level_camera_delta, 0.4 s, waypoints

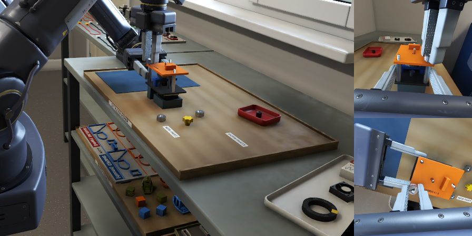R -45 280 1054, 0 100 0, 76 0 -65, 19. L -22 325 1071, 45 13 -88, -89 0 -45, 65. Camera 405, 3 39 92, 100 -8 0

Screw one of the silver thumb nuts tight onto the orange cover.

R501500501500612499481 L500501500500500501490
